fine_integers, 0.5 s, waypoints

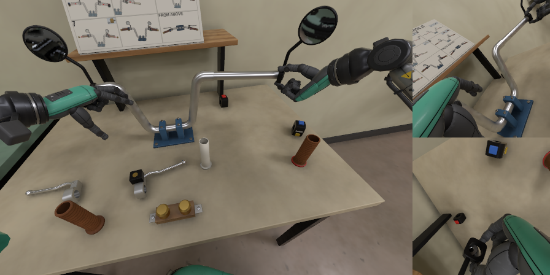R 661 -80 254, 56 83 0, 8 -5 -100, 19, tips 14 23 124, 15 68 125, 6 45 63, -10 43 56, -22 42 51. L 422 349 221, 44 -16 -89, -83 30 -47, 96, tips 15 10 124, 24 -103 125, 7 -103 125, -10 -40 66, -22 -39 60. Base. Head 14 34. Camera 168 20 460, 68 20 -71, 24 -97 -5
66129,-7999,25412,-15448,3965,-5355,1903,1357,2277,12406,1505,6818,12519,638,4544,6273,-1019,4263,5585,-2189,4151,5108,42245,34942,22062,-16168,22995,-5713,9600,1539,979,12356,2369,-10321,12518,677,-10329,12541,-1010,-3990,6606,-2174,-3942,5951,0,0,0,2488,6017

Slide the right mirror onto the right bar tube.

66007,-7363,25423,-15449,3949,-5332,399,1705,5424,11358,2047,3587,11211,638,4552,6275,-1067,4199,5619,-2124,4064,5194,42215,35070,22026,-16174,22994,-5734,9600,1539,1003,12430,2364,-10325,12539,673,-10422,12531,-1014,-3981,6602,-2152,-3944,5960,5,6,7,2486,6016
